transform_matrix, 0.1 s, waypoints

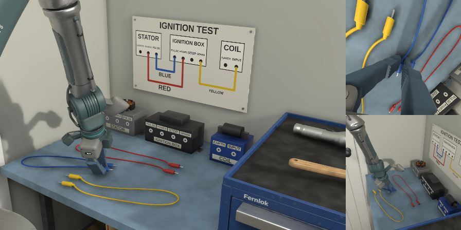R 525 184 818, 31 18 -94, 81 47 35, 8. Base. Camera -113 -529 1351, 76 54 -36, 59 -81 3
matrix: -0.504 0.808 0.305 0.525 0.864 0.471 0.179 0.184 0.001 0.354 -0.935 0.818; gripper: 0.008
base: 0.000 0.000 0.000

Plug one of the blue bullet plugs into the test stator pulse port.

matrix: -0.621 0.705 0.344 0.543 0.783 0.532 0.323 0.200 0.045 0.469 -0.882 0.856; gripper: 0.005
base: 0.001 0.001 0.000
